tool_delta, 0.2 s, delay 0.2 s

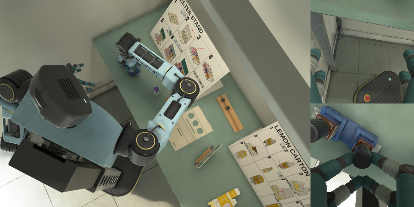R -112 1278 502, -2 100 -2, 86 1 -50, 17, tips 19 -16 130, 19 17 131, -19 5 126, -19 -4 126. L -341 1376 479, 72 64 26, 49 -21 -85, 112, tips 19 66 131, 19 -66 131, -19 -66 131, -19 66 131. Base. Camera 2177, 0 97 24, 100 0 0

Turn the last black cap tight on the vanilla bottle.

R501496501501500523485t500530483i500456467m500470477r500530477 L500500500 B500500500
